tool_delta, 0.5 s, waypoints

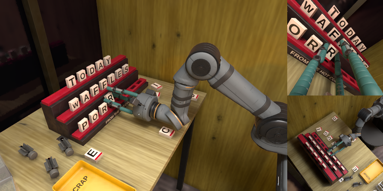R -137 482 728, -87 0 50, 1 -100 1, 43. Base. Camera 571, 0 55 83, 100 0 0

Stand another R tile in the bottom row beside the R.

R500487492500500501498 B500500500
